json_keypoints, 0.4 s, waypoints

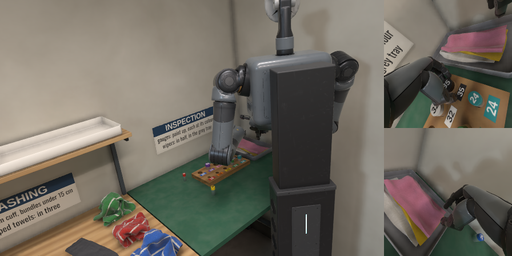R 512 6 113, 10 6 -99, 82 -56 5, 11, tips 17 27 124, 25 66 125, 6 43 74, -13 40 67. L 462 195 47, -1 -1 -100, -100 -2 1, 46, tips 17 -16 124, 26 -78 125, 6 -78 125, -13 -42 62. Base. Camera -1007 341 770, 94 4 -34, -1 -99 -13
{"right": {"points": [499.6, -1.6, 231.9, 498.6, 14.4, 111.9, 524.5, -3.3, 113.5], "thumb": [16.5, 26.9, 123.7], "index": [25.2, 66.2, 125.3], "middle": [5.6, 43.5, 74.4], "ring": [-13.1, 40.1, 66.9]}, "left": {"points": [463.1, 195.6, 166.6, 429.3, 194.2, 46.9, 495.2, 195.3, 46.4], "thumb": [16.6, -15.7, 123.8], "index": [26.3, -77.6, 125.2], "middle": [5.6, -78.4, 124.6], "ring": [-13.3, -41.8, 61.7]}, "base": [0.0, 0.0, 0.000]}

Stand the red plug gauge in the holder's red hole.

{"right": {"points": [499.0, -1.6, 232.2, 498.3, 14.4, 112.2, 524.3, -3.5, 113.8], "thumb": [16.6, 26.5, 124.0], "index": [24.8, 66.3, 125.2], "middle": [5.6, 43.5, 74.5], "ring": [-13.3, 40.1, 67.0]}, "left": {"points": [463.2, 195.6, 171.5, 429.2, 194.3, 51.7, 495.3, 195.4, 51.2], "thumb": [16.6, -15.5, 123.8], "index": [26.6, -78.3, 125.1], "middle": [5.6, -78.0, 124.6], "ring": [-13.3, -40.6, 66.7]}, "base": [0.1, 0.0, 0.000]}
